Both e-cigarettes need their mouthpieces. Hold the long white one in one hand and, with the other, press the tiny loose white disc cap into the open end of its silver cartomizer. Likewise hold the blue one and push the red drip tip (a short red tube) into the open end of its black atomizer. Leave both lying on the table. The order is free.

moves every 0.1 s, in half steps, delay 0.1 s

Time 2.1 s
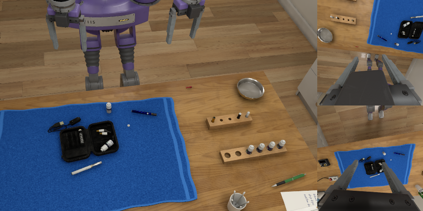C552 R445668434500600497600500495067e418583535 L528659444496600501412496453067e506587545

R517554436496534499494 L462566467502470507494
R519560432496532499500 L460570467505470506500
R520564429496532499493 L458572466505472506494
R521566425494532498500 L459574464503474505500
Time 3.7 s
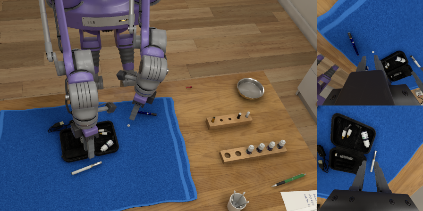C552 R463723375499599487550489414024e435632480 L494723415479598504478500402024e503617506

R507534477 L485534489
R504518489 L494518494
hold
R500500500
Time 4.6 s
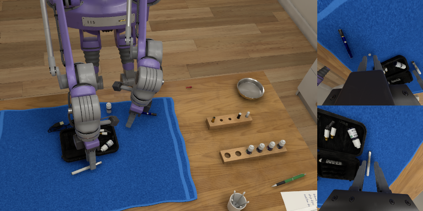C552 R464730371499599486545488412022e436644476 L491730413478597504483500402018e502624502

R500518500 L500518500
R500512500 L500512500
R500508500 L500508500
hold
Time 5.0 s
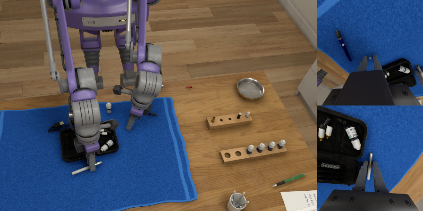C552 R464735371499599486545488412016e436646476 L492734413478597504483500402018e502626501

hold
R500502500500500500484 L500502500500500500491
hold
hold
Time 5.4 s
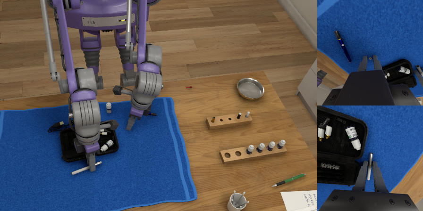C552 R464735371499599486545488412015e436646476 L492735413478597504483500402018e503626501

hold
L500500500500500500497
hold
hold
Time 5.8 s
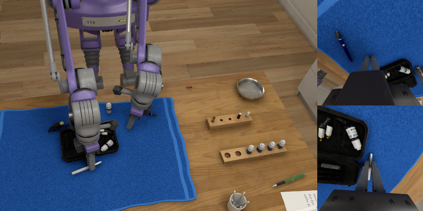C552 R464735371499599486545488412008e436646476 L492735413478597504483500402008e503626501

L501502498
hold
hold
hold
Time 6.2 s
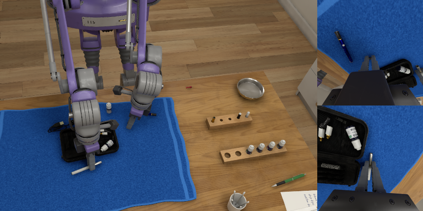C552 R464735371499599486545488412008e436646476 L492735413478597504482500402008e503626501

R501488498 L500490500
R501474498 L500476500499500502500
R500460500 L500464500498498508500
R501454504501502498500 L501458502498496514500
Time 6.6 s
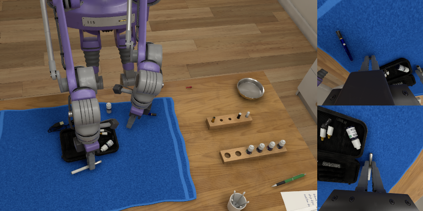C552 R464732371499599486545488412008e436645476 L492732413477597504483500402008e503625501

R504456514500504492500 L501448504495494522500
R506462527501506482500 L503440505496494528500
R514464544504508474500 L503432505495494530500
R518462558506510468500 L503426505495494530500
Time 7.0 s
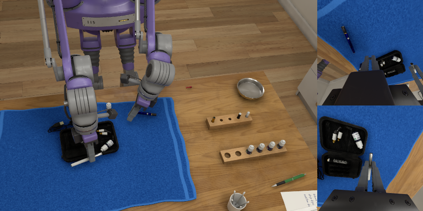C552 R464724373503599486543486411008e434635479 L492723414466594500486495401008e506618505

R522460572506512466500 L501424504495492530500
R525458581507512464500 L499426504497492530500
R529458584507512464500 L497430503497494530500
R529458584509512465500 L496436505497494530500
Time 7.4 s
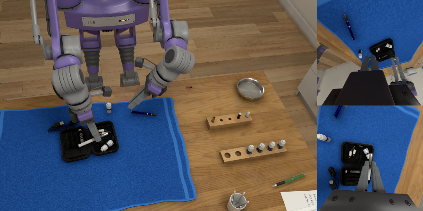C552 R469714389528595489530480407008e429616488 L492705415443582494494489401008e511612511

R528460580511510466500 L493446504497494530500
R528462573511510466500 L489456501497494530500
R526466558511510466500 L486472498497494530500
R524472545511508466500 L482486499498496529500
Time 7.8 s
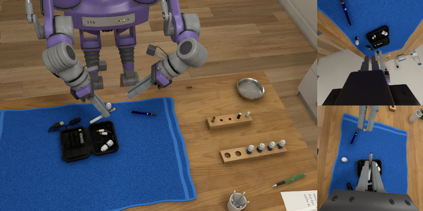C552 R475706406551586491516480403008e425603499 L491693415427567489502485401008e514610514

R517482526510506474500 L484498497499496523500
R509490511507504483500 L490504497499498516500
R505494504 L494504498
R502498501
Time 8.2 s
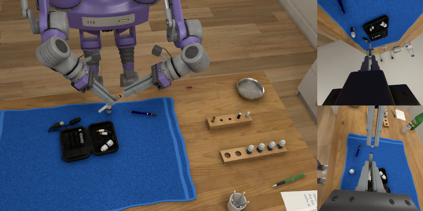C552 R479701413566575493508485401008e423601501 L487691415417554486507485401008e516612512

hold
hold
hold
hold
L494508500504502493500
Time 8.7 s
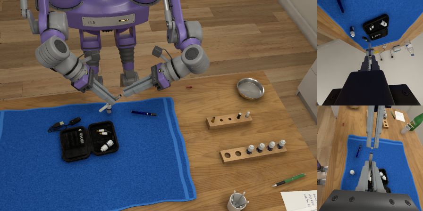C552 R479701413567574494507485401008e423601501 L487691415416553486507485401008e516612512

L487514500506502487500
L490512499505502491500
L494508498
L494506498
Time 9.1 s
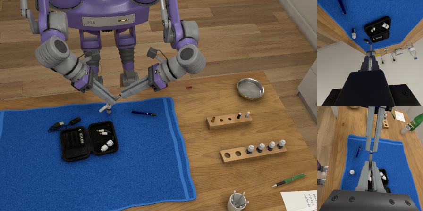C552 R479701413567574494507485401008e423601501 L485694415419558489505487401008e514613511

L494506498
L494506498
R500500500501500498500 L494506498
R502498501 L494506498
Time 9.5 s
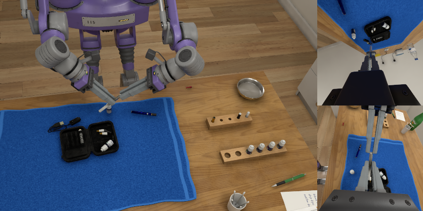C552 R479701413566575493507485401008e423601501 L484695415419558489505488401008e514613511

hold
hold
L499500502
L502498501500500500506
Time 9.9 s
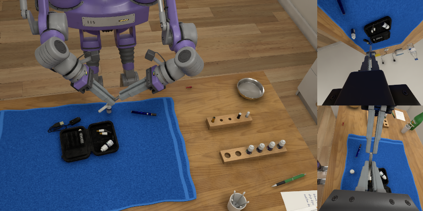C552 R478701413566575494507485401008e423601501 L484695414419558489505488401008e514613510

hold
hold
hold
L500498500
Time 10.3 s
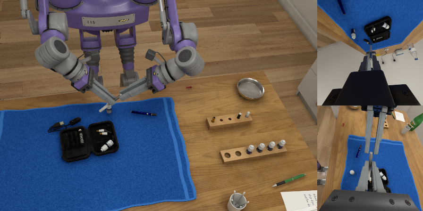C552 R479701413567574494507485401008e423601501 L484695414419558489505488401014e514613511

L499488502
L499478504
L499484504
L499494502
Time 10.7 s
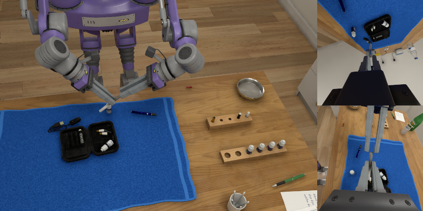C552 R479701413567574494507485401008e423601501 L484692415419558489505488401014e514612512

hold
L500500500500500500486
L500500500
hold
hold
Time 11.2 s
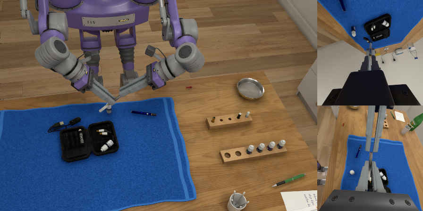C552 R479701413567574494507485401008e423601501 L484691415419558489505488401001e513611512

hold
L498502499
L496504499
L494506498
L494506498
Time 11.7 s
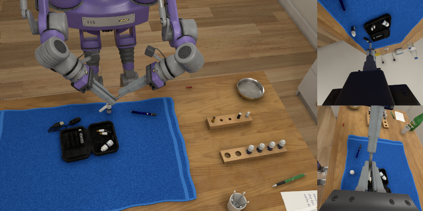C552 R479701413567574494507485401008e423601501 L484692415419558489505488401000e513612512

L494506498
L494506498
hold
hold
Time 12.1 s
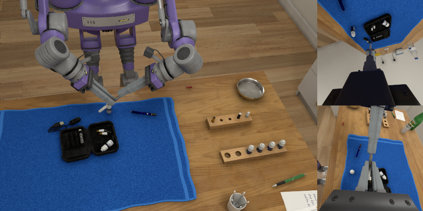C552 R478701413566575494507485401008e423601501 L483693415419558489505488401000e513612511

L502498501
L508494502
L506494502
hold
